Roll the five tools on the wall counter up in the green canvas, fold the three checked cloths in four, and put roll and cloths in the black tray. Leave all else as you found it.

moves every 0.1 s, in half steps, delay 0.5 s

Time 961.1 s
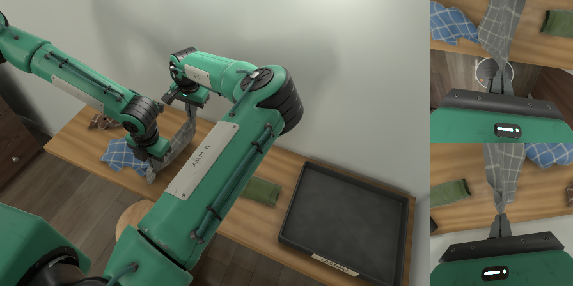C554 R480684416500600500411500545003e522591341 L457685368500600500589500455002e374595395

R533536480 L536536481
R533536480 L534536482
R534536482e519536487 L534536482
R536536481e522542484 L534536482
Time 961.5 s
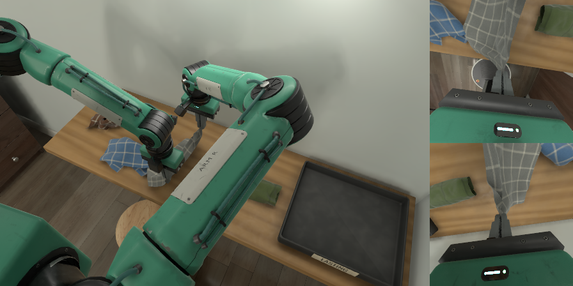C554 R488693412500600500410500544003e526594338 L465693364500600499590500456002e384601392

R535536479e520540485 L534536482
R533534480499500498500e516534486 L534534482
R530530483e510528492 L529532481
R526526484e507518495 L524526485
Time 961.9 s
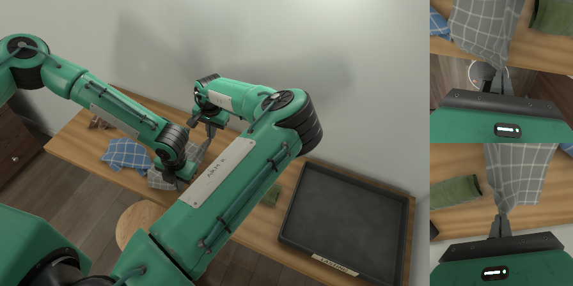C554 R496701408500600500410500544003e530598335 L473701360500600499590500456002e393608388

R519520487e505514496 L517520488
R510512492 L510512492e506526492
R505504496 L503506497
L499500498
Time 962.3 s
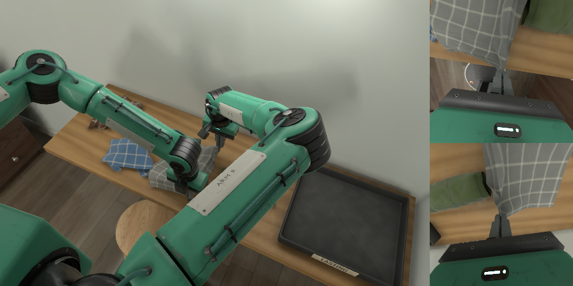C554 R504710404500600500410500544003e536606330 L482710356500600499590500456002e402616382

R497498497
hold
hold
hold
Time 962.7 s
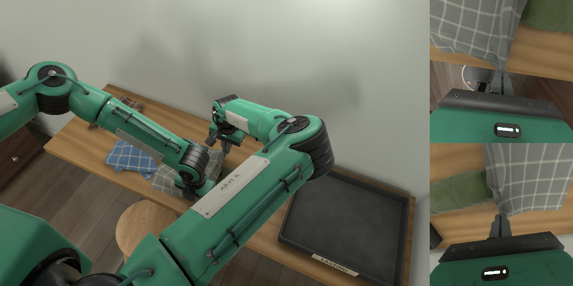C554 R508714403500600500410500544003e537608329 L486714354500600499590500456002e404620380

L496498499
hold
hold
hold
